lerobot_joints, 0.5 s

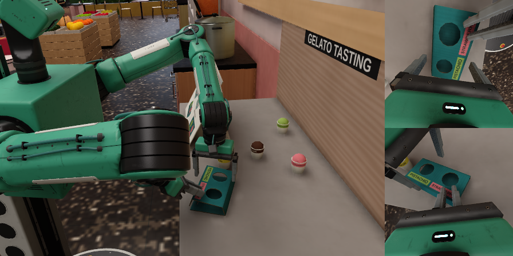R joints 106 13 -128 133 -157 70 -60, 470 20 57, 69 34 -64, 45 -89 0, 15. L joints 109 28 -119 111 100 -66 -23, 515 95 66, 0 0 -100, -99 16 0, 110. Torso joints 544. Base. Camera 571 -707 631, -13 89 -44, 99 13 -4
{"right_j1.pos": 106.1, "right_j2.pos": 12.7, "right_j3.pos": -127.8, "right_j4.pos": 133.3, "right_j5.pos": -157.4, "right_j6.pos": 70.3, "right_j7.pos": -60.2, "right_grip.pos": 14, "left_j1.pos": 109.3, "left_j2.pos": 27.7, "left_j3.pos": -118.8, "left_j4.pos": 111.1, "left_j5.pos": 99.8, "left_j6.pos": -66.3, "left_j7.pos": -22.5, "left_grip.pos": 100, "t1.pos": 544.5, "forward.pos": 0.0, "left.pos": 0.0, "turn_left.pos": 0.0}

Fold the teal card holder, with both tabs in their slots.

{"right_j1.pos": 106.1, "right_j2.pos": 12.7, "right_j3.pos": -127.8, "right_j4.pos": 133.3, "right_j5.pos": -157.4, "right_j6.pos": 70.3, "right_j7.pos": -60.2, "right_grip.pos": 14, "left_j1.pos": 105.6, "left_j2.pos": 27.0, "left_j3.pos": -120.3, "left_j4.pos": 110.3, "left_j5.pos": 95.7, "left_j6.pos": -64.0, "left_j7.pos": -21.2, "left_grip.pos": 100, "t1.pos": 544.4, "forward.pos": 0.0, "left.pos": 0.0, "turn_left.pos": 0.0}
